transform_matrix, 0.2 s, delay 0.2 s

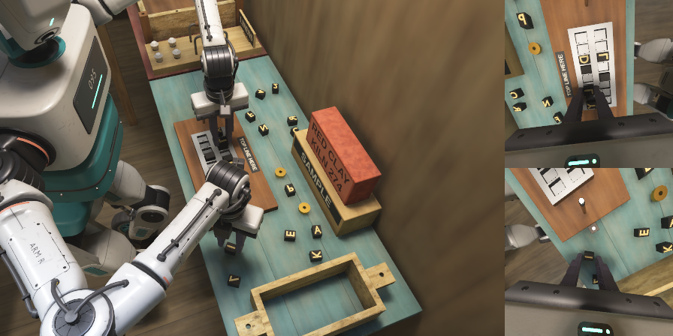R 424 -247 45, 0 0 -100, 93 -37 0, 33. L 403 45 67, 0 1 -100, -95 -31 0, 25. Base. Camera 437 -598 845, 4 57 -82, 100 -4 3
right matrix: 0.374 0.927 0.003 0.424 0.927 -0.374 0.000 -0.247 0.001 0.002 -1.000 0.045; gripper: 0.033
left matrix: 0.313 -0.950 -0.001 0.403 -0.950 -0.313 0.014 0.045 -0.013 -0.003 -1.000 0.067; gripper: 0.025
base: 0.000 0.000 0.000

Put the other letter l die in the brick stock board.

right matrix: 0.366 0.930 0.003 0.424 0.930 -0.366 0.000 -0.246 0.001 0.002 -1.000 0.027
left matrix: 0.314 -0.950 0.001 0.402 -0.949 -0.314 0.011 0.045 -0.010 -0.004 -1.000 0.050; gripper: 0.000
